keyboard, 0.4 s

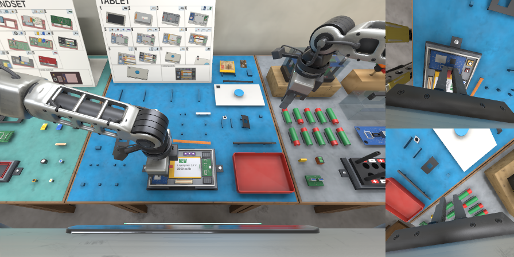R 290 408 352, 0 100 0, 46 0 89, 18. L -82 486 175, 0 100 1, 1 -1 100, 13. Base. Head 0 58. Camera 520, 0 85 53, 100 0 0

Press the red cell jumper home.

L> r1 x13
